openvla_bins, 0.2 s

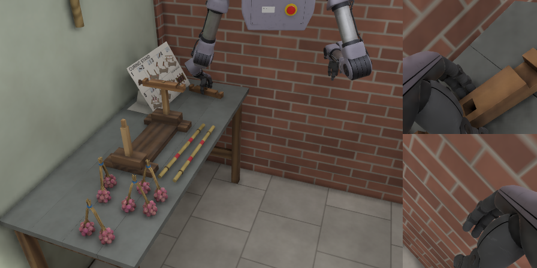R 689 -308 2047, 3 83 56, 12 -56 82, 34, tips 15 22 124, 23 71 125, 5 71 125, -13 71 122, -33 72 109. L 27 -267 2340, 3 83 56, -55 48 -68, 52, tips 15 -13 124, 24 -81 126, 5 -81 125, -14 -81 122, -35 -81 109. Base. Camera 1121, -3 -83 -56

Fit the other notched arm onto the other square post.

128 128 128 128 128 128 90 128 128 128 128 128 128 128 128 128 128 128 128 128 128 128 128 129 128 128 128 128 139 128 128 128 128 128 128 128 128 128 128 128 128 128 128 128 128 128 128
